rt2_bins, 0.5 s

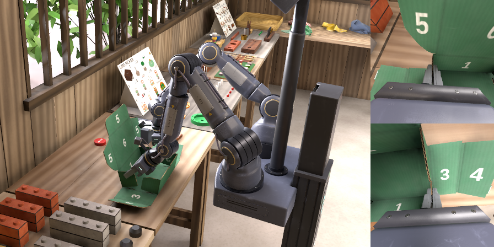R 466 -37 51, -18 -2 -98, 12 -99 0, 2. L 508 198 70, 71 9 -70, 13 -99 0, 2. Base. Camera -311 1539 1030, 36 -83 -42, -90 -42 6

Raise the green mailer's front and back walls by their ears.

0 134 127 122 128 128 128 255 121 128 125 131 101 134 255 128 128 128
